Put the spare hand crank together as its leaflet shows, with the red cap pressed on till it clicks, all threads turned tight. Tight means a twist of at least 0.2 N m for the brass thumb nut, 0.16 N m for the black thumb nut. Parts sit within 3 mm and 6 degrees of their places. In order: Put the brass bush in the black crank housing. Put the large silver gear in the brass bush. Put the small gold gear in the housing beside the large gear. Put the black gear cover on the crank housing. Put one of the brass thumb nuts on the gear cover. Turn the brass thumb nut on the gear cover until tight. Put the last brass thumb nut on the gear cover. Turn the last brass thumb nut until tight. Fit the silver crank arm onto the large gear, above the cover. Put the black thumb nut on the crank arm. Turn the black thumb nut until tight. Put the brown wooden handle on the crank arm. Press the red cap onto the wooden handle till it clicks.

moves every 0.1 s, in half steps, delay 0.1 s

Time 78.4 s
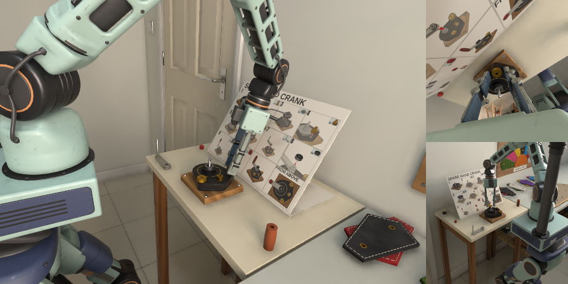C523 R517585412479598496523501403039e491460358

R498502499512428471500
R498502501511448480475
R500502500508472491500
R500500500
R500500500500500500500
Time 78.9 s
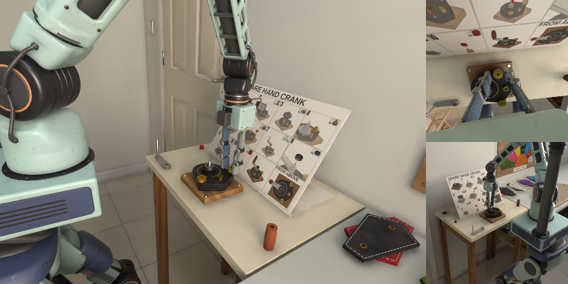C523 R517586411500600500566500425025e486455356

R497500503500500500500
hold
hold
hold
R501500502501550502500
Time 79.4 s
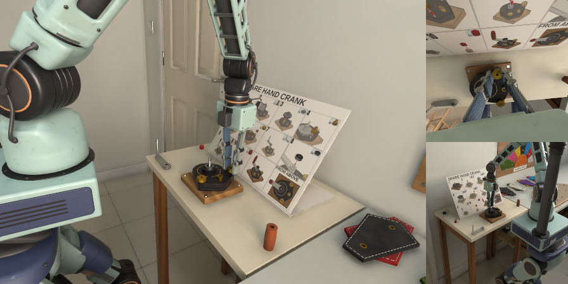C523 R517586411500600500567499425024e485455356

R500502500501600502500
R500502500500620500500
R500502500502620499500
R500502500502618499500
R501502502500622500500
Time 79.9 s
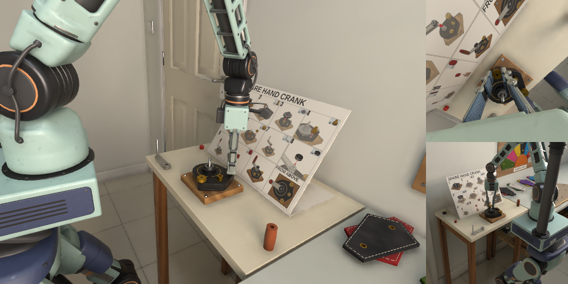C523 R517586411500600500471500404024e480451364

R501502502500622500500
R501502502500618500500
R501502502500618500500
R501502502502618499500
R502502501502620499500
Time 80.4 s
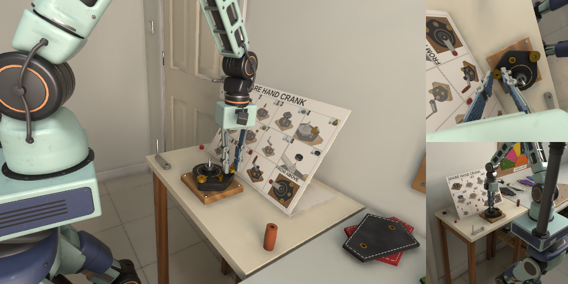C523 R516586411500600500401500485024e475449374

R502502501500620500500
R502502501500620500500
R502500501502620499500
R502500501502618499500
R502500501500616500500
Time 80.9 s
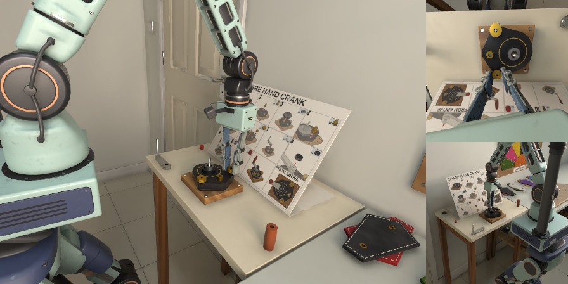C523 R516586411500600500444500583024e470448382

R502500501500616500500
R502500501502622499500
R504500501501620498500
R504500501499620498500
R504500499500618500500
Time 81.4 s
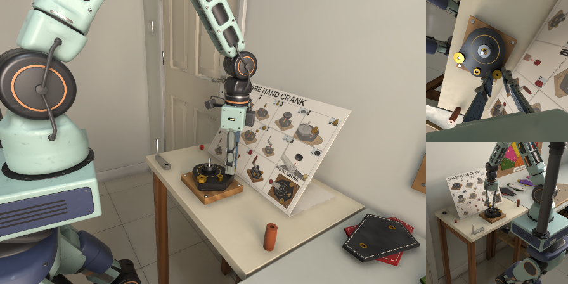C523 R516586411500600500548500587024e465449390

R504500499502622499500
R504500499501620498500
R504500499499618498500
R502500499499618498500
R502500499499620498500
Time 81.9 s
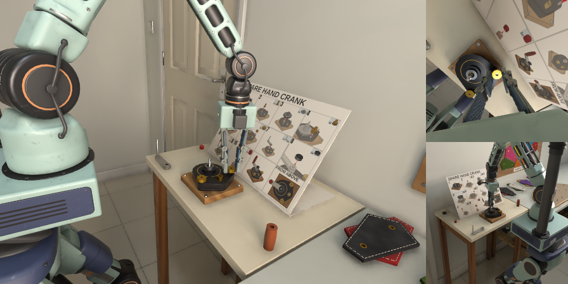C523 R516587411500600500600501495024e460451399

R502500499499620498500
R502500499499620498500
R501500498499620498500
R502500499499610498500
R502500499499570498500
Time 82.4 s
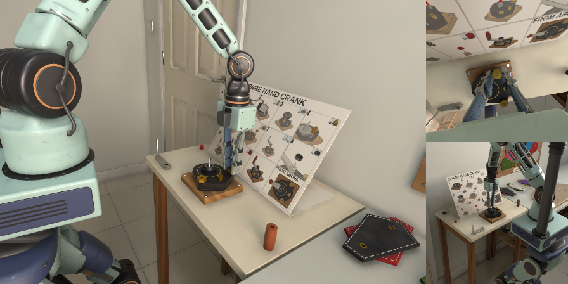C523 R516587411500600500540500408024e454456409

hold
R502500499500504500500
hold
hold
R502500499499498498511
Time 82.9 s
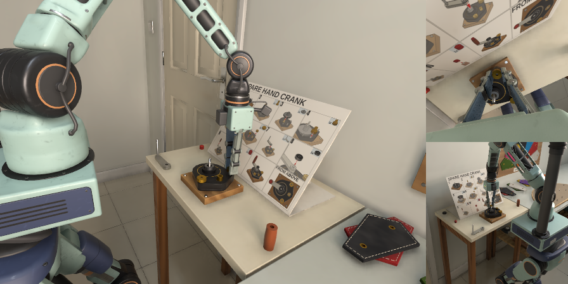C523 R516587411500600500529500404024e453456411

hold
hold
hold
R498500499500490500500
R498500501498450501500
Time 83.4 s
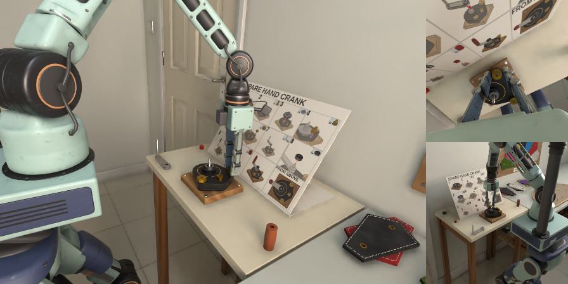C523 R517587411501600500532500405035e453456410

R498500501498406501500
R501500502499384502500
R500500500501378502500
R500500500500380500500
R500500500500380500500
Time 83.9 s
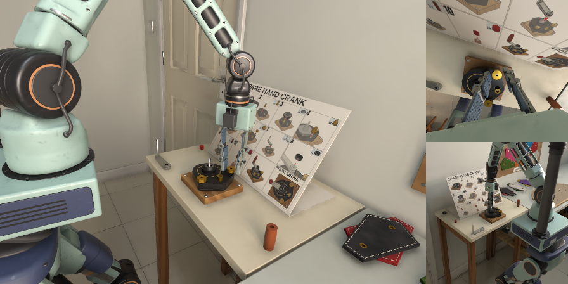C523 R517587411500600500597500477035e458452401

R500500500498380501500
R500500500498382501500
R500500500500380500500
R500500500501380502500
R500500500498382501500
